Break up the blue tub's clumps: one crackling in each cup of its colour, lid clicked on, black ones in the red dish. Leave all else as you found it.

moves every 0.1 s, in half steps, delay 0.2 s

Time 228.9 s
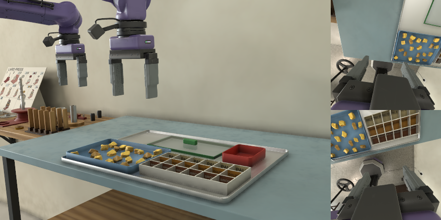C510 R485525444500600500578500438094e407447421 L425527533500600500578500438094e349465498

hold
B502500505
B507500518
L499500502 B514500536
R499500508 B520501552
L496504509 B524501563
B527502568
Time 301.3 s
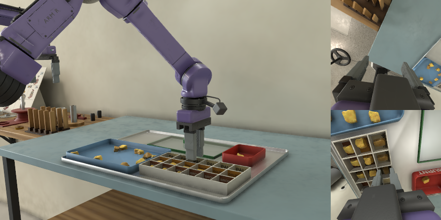C510 R519570476500600500559500581024e461459449 L388527572500600500595500469094e328465513

R407484584
R401494588500504500503e437484553
R401500590500504500500
R399502589500504500503
R399500589
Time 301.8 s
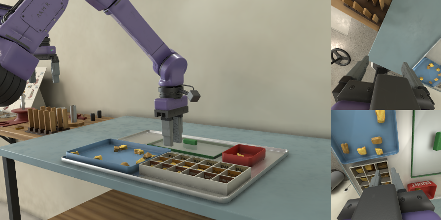C510 R504566490501600500560500580031e452455455 L388527572500600500595500469094e328465513

R401500588501502503500
R409500580501502503500
R422500568
R448500546500502500500
hold
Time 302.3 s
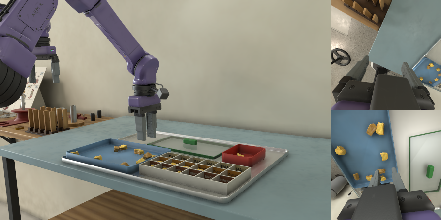C510 R483566509500600500562500579034e438454466 L388527572500600500595500469094e328465513

R490500509
hold
hold
hold
R500528500
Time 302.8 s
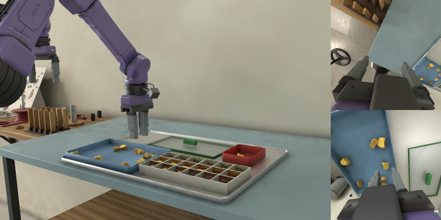C510 R479566512501600500562500578034e436454467 L388527572500600500595500469094e328465513

R500554500502500501500
R500568500
R500564500502500501497e519532529
R500546500500500500496
R500530500500500500497
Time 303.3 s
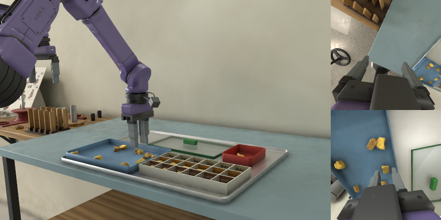C510 R479573512500600500562500578031e439457470 L388527572500600500595500469094e328465513

hold
R500506500500500500497
hold
R500500500500500500497
hold
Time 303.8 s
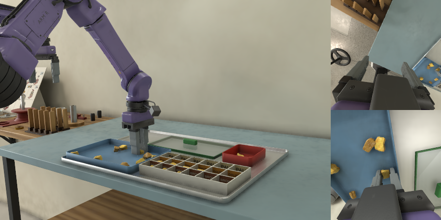C510 R480579512500600500562500578025e440461473 L388527572500600500595500469094e328465513

R498500499500500500497
hold
hold
hold
R500496500
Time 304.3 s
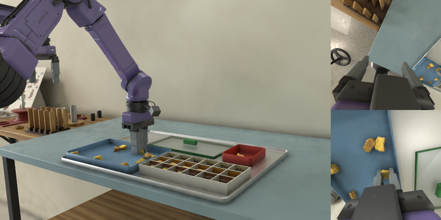C510 R479579512500600500562500578020e440461473 L388527572500600500595500469094e328465513

R501472498
R505448493
R522436466
R541442434
R558462407500498500500
R566480390
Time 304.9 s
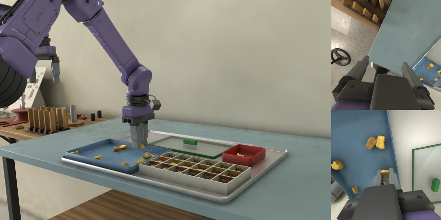C510 R481571510500600500562500578020e439455467 L388527572500600500595500469094e328465513

R570494386500496500500
R571498384e539490442
R571500384
R570500381498498499500
R572500382498496499500
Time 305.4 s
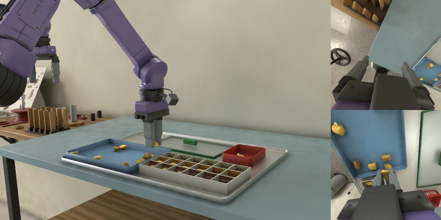C510 R494568488500600501561499579020e447452454 L388527572500600500595500469094e328465513

R572500382
R572502382
R570506386498498499500e534512462
R561514399e530518488
R549520418498498499500e527520502
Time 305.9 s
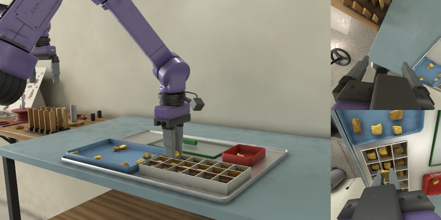C510 R509568464500600501559500580020e455453441 L388527572500600500595500469094e328465513

R530518450e520516503
R516510474e511508500
Re504504501
hold
hold
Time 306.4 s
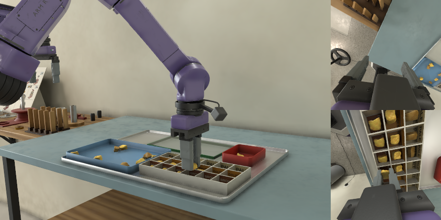C510 R516571451500600500559500581020e459455441 L388527572500600500595500469094e328465513

hold
R500506500
R500512500500500500508
hold
R499502504
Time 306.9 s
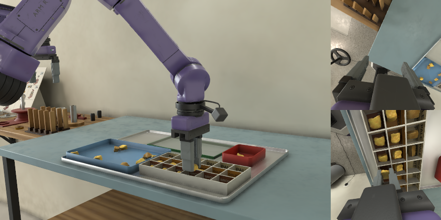C510 R516572451500600500559500581028e459456441 L388527572500600500595500469094e328465513

R488480515502504501500
R471460530500508500503
R444456556500512500500
R418468580500516500505
R402482597500518500500e424474557
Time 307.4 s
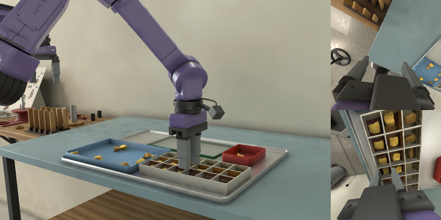C510 R513568455500600500561500579031e455453443 L388527572500600500595500469094e328465513

R396494603500520500504e425480561
R395498605500520500500e425486561
R396500603502518501500e427492555
R406500592502516501500
R421502577501512503500
